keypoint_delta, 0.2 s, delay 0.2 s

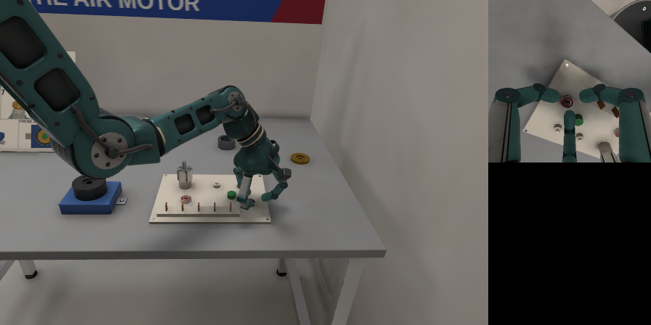R 41 454 625, -1 100 0, -100 -1 -9, 34, tips 0 -26 136, 22 13 136, -22 13 136. Base. Camera 485, 2 49 87, 100 -4 0

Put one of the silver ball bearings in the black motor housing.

R499495502504500502495500500t500499500i500501500m500501500 B500500500
